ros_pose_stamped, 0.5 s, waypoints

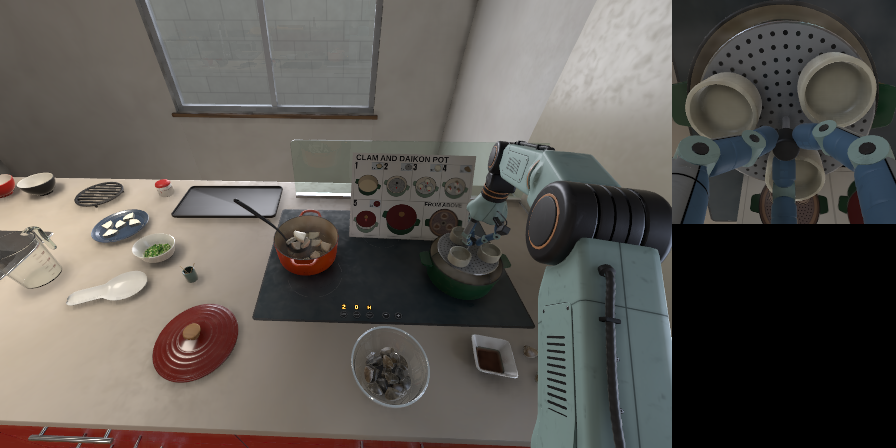R 627 -162 163, -1 0 -100, 49 87 0, 13, tips 0 -13 145, 14 8 146, -12 7 145. Base. Camera 54 212 719, 75 2 -66, 3 -100 0
pose: {position: {x: 0.6266, y: -0.1624, z: 0.1629}, orientation: {x: -0.256, y: -0.967, z: 0.000, w: 0.006}}
gripper: {position: 0.0130}
thumb: {thumb_x: 0.0000, thumb_y: -0.0134, thumb_z: 0.1455}
index: {index_x: 0.0141, index_y: 0.0078, index_z: 0.1458}
middle: {middle_x: -0.0121, middle_y: 0.0070, middle_z: 0.1454}
base: {forward: 0.0000, left: 0.0000, turn_left: 0.000}

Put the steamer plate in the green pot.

pose: {position: {x: 0.6288, y: -0.1625, z: 0.1023}, orientation: {x: -0.255, y: -0.967, z: -0.001, w: 0.002}}
gripper: {position: 0.0000}
thumb: {thumb_x: 0.0020, thumb_y: 0.0066, thumb_z: 0.1334}
index: {index_x: -0.0099, index_y: -0.0112, index_z: 0.1268}
middle: {middle_x: 0.0057, middle_y: -0.0029, middle_z: 0.1337}
base: {forward: -0.0001, left: 0.0000, turn_left: 0.000}
